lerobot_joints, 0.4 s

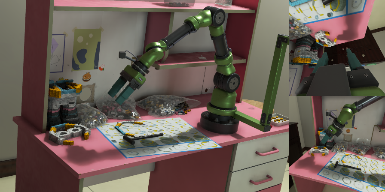R joints 2 22 3 98 -31 29 -159, 553 -30 188, 59 -15 -80, 18 98 -5, 62. Camera 1534 1339 744, -60 -74 -31, -79 60 12
{"j1.pos": 2.1, "j2.pos": 22.1, "j3.pos": 3.1, "j4.pos": 97.9, "j5.pos": -31.1, "j6.pos": 29.4, "j7.pos": -159.0, "grip.pos": 66}

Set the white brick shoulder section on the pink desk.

{"j1.pos": 26.9, "j2.pos": 39.9, "j3.pos": 29.5, "j4.pos": 83.1, "j5.pos": -43.4, "j6.pos": 37.9, "j7.pos": -172.9, "grip.pos": 66}
